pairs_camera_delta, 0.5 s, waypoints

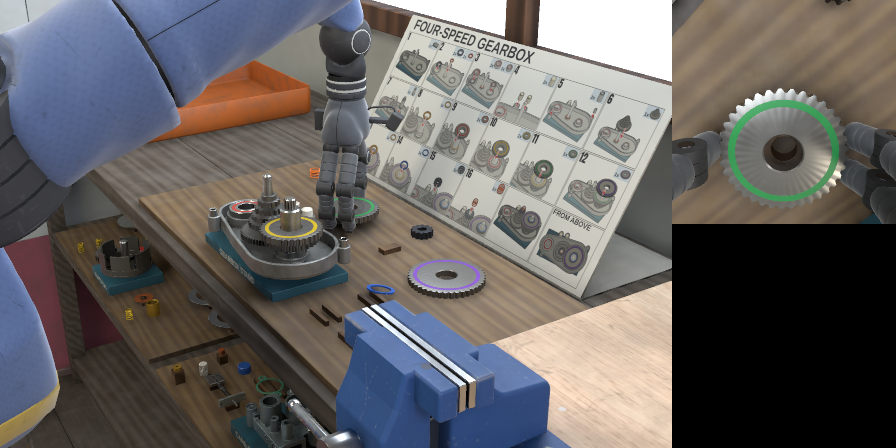R 20 -30 1460, 2 92 40, -28 39 -88, 88, tips 0 -58 177, 15 53 178, -15 53 178. Base. Camera 597, -2 -92 -40

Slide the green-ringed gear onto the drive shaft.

position x=-4 y=-35 z=-25 grip=-19 thumb thumb_x=+0 thumb_y=+19 thumb_z=-2 index index_x=+0 index_y=-16 index_z=-1 middle middle_x=+0 middle_y=-16 middle_z=-1 | base forward=+0 left=+0 turn_left=+0.0
